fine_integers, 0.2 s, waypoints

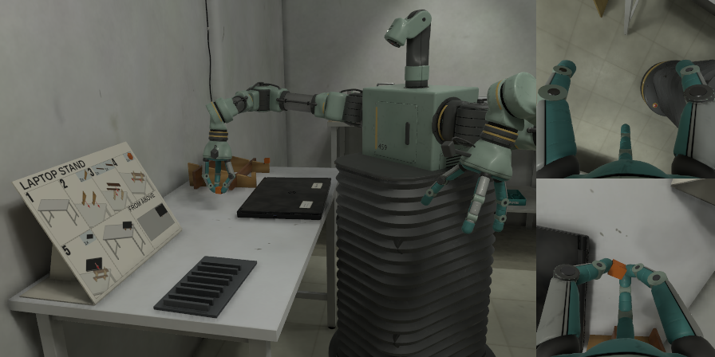R 501 -363 837, 16 7 -98, 50 -87 2, 10, tips 0 -29 145, 5 2 146, -4 2 146. L 305 389 920, 31 -15 -94, 16 -97 20, 142, tips 0 82 147, 70 -41 147, -71 -41 146. Base. Camera 1040 931 1245, -47 -84 -27, -86 50 -5
50052,-36279,83740,-29936,-8059,-2773,964,0,-2879,14485,499,168,14627,-408,166,14637,30491,38948,92011,29162,2771,4405,14210,0,8209,14656,7039,-4082,14692,-7069,-4106,14637,0,0,0

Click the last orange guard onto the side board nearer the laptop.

45603,-41816,83918,-29695,-8987,-2794,4531,0,792,12340,-3669,-2143,9494,3757,-2163,9405,30486,38946,92014,29169,2774,4391,14210,0,8202,14656,7068,-4055,14696,-7072,-4118,14630,-7,-3,-1
